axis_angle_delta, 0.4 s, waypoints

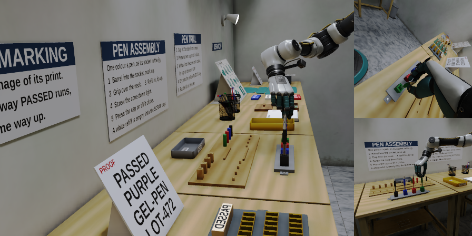R 386 -390 130, 0 0 -100, 62 79 0, 10, tips 15 35 124, 23 60 125, 6 60 125, -10 40 66, -21 39 60. Base. Camera 1478 355 394, -62 -76 -20, -77 64 -5

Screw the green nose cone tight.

position: 0.0 0.0 0.0; rotation: -0.05 0.00 -1.00 2.7; gripper: 0.3; thumb: 0.0 0.2 0.0; index: 0.0 -0.5 0.0; middle: 0.0 -0.5 0.0; little: 0.0 0.0 0.0
base: 0.0 0.0 0.0
